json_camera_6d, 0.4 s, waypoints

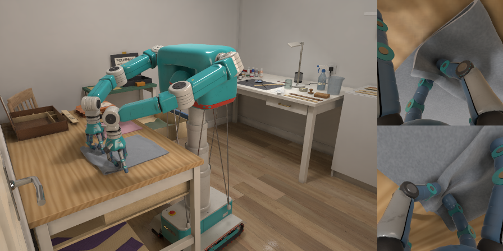R -441 102 1353, 1 94 34, -78 22 -58, 6, tips 0 -8 121, 76 0 121, 0 12 121, -76 0 122. L -300 162 1189, 2 93 36, -79 23 -56, 1, tips 0 3 123, 83 0 119, 0 -11 123, -75 0 122. Base. Camera 1383, -2 -94 -35
{"right": {"position": [-0.441, 0.102, 1.353], "rotation": [0.625, 0.263, -0.735, -0.780, 0.223, -0.584], "gripper": 0.006, "thumb": [0.000, -0.008, 0.121], "index": [0.076, 0.000, 0.121], "middle": [0.000, 0.012, 0.121], "ring": [-0.076, 0.000, 0.122]}, "left": {"position": [-0.300, 0.162, 1.189], "rotation": [0.609, 0.274, -0.744, -0.793, 0.230, -0.564], "gripper": 0.001, "thumb": [0.000, 0.003, 0.123], "index": [0.083, 0.000, 0.119], "middle": [0.000, -0.011, 0.123], "ring": [-0.075, 0.000, 0.122]}, "base": [0.000, 0.000, 0.000]}

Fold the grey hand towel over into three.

{"right": {"position": [-0.431, 0.100, 1.360], "rotation": [0.625, 0.265, -0.734, -0.780, 0.224, -0.584], "gripper": 0.002, "thumb": [0.000, -0.016, 0.121], "index": [0.085, 0.000, 0.117], "middle": [0.000, 0.015, 0.119], "ring": [-0.084, 0.000, 0.117]}, "left": {"position": [-0.289, 0.162, 1.197], "rotation": [0.608, 0.271, -0.746, -0.794, 0.230, -0.563], "gripper": 0.000, "thumb": [0.000, 0.011, 0.121], "index": [0.088, 0.000, 0.115], "middle": [0.000, -0.012, 0.119], "ring": [-0.085, 0.000, 0.117]}, "base": [0.000, 0.000, 0.000]}
